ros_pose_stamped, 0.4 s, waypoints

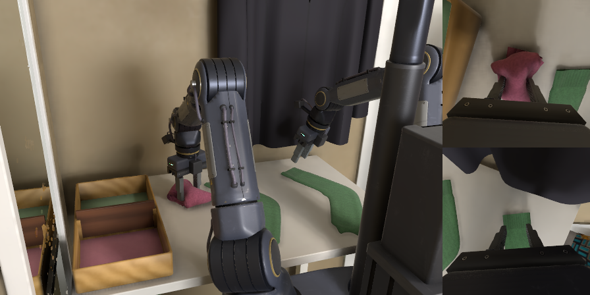R 551 -172 71, 34 18 -92, 46 -89 0, 42. L 504 205 21, -1 0 -100, 42 -91 -1, 48. Base. Camera -502 424 580, 88 -28 -38, -30 -95 1
right_pose: {position: {x: 0.5511, y: -0.1716, z: 0.0707}, orientation: {x: -0.954, y: -0.230, z: -0.188, w: 0.046}}
right_gripper: {position: 0.0417}
left_pose: {position: {x: 0.5042, y: 0.2053, z: 0.0207}, orientation: {x: -0.977, y: -0.213, z: 0.003, w: 0.003}}
left_gripper: {position: 0.0476}
base: {forward: 0.0000, left: 0.0000, turn_left: 0.000}

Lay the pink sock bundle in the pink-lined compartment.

right_pose: {position: {x: 0.5510, y: -0.1722, z: 0.0712}, orientation: {x: -0.954, y: -0.230, z: -0.188, w: 0.046}}
left_pose: {position: {x: 0.5038, y: 0.2043, z: 0.0175}, orientation: {x: -0.977, y: -0.213, z: 0.001, w: -0.001}}
left_gripper: {position: 0.0293}
base: {forward: -0.0001, left: -0.0002, turn_left: 0.000}
